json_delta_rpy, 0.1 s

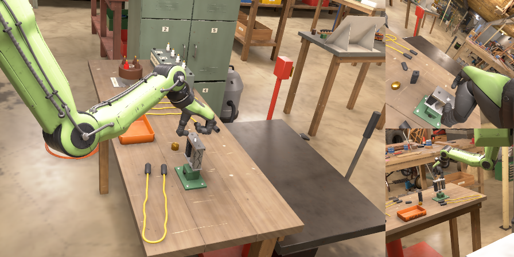R 548 -306 152, 0 1 -100, 88 -47 0, 25, tips 16 19 107, 16 74 108, 6 43 74, -10 40 66. Base. Camera -194 -836 705, 70 51 -50, 64 -76 12

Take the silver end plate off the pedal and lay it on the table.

{"arm": {"position": {"x": 0.2, "y": -0.2, "z": -0.5}, "rotation": {"roll": -0.1, "pitch": -0.2, "yaw": -0.3}}}
